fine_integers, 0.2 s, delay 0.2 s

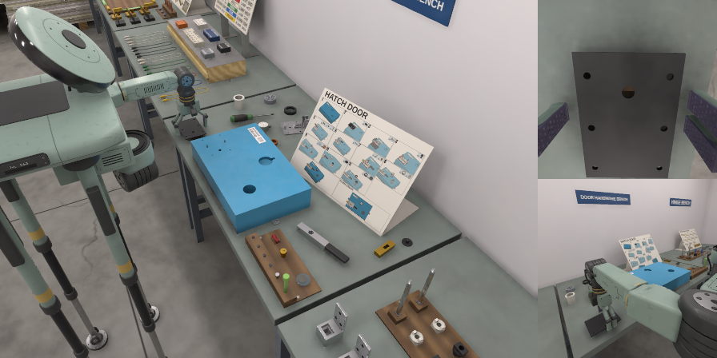R 523 391 20, 0 0 -100, -100 0 0, 112. Base. Camera 156 -1061 1042, 34 66 -67, 89 -45 0
52278,39140,2020,22208,-22195,-1,11196,0,0,0

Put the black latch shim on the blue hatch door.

52291,39135,2071,22240,-22238,-28,8392,-19,14,2
